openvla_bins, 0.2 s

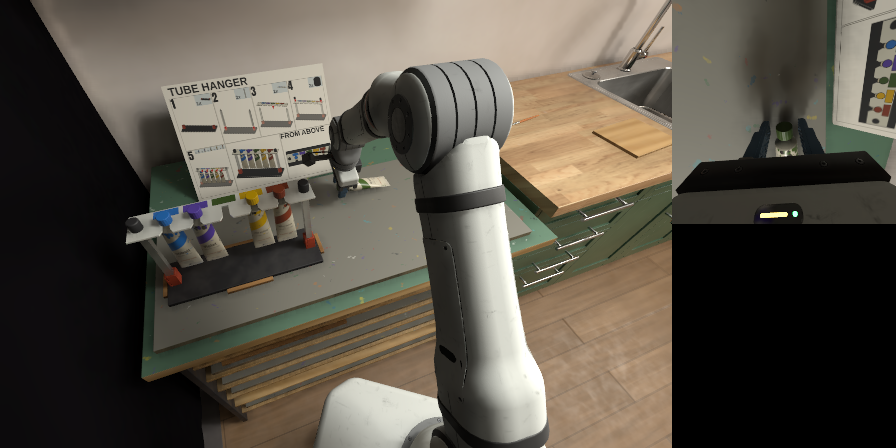R 10 -104 863, -7 40 91, -27 -89 37, 39. Base. Head 14 49. Camera 623, 0 -66 -75

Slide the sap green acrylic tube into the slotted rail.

128 128 128 127 127 127 2 128 128 128 128 128
